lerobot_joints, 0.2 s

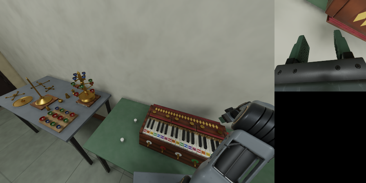R joints 48 35 88 22 35 98, 477 -409 228, 41 -15 -90, -25 93 -27, 54. Torso joints 472. Base. Camera 26 170 792, 78 4 -62, 5 -100 0
{"j1.pos": 48.4, "j2.pos": 35.0, "j3.pos": 88.3, "j4.pos": 21.5, "j5.pos": 35.3, "j6.pos": 98.5, "grip.pos": 58, "t1.pos": 472.0, "forward.pos": 0.0, "left.pos": 0.0, "turn_left.pos": 0.0}

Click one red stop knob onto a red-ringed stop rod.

{"j1.pos": 52.8, "j2.pos": 42.7, "j3.pos": 80.5, "j4.pos": 33.3, "j5.pos": 32.3, "j6.pos": 101.4, "grip.pos": 58, "t1.pos": 472.0, "forward.pos": -0.1, "left.pos": 0.0, "turn_left.pos": 0.0}
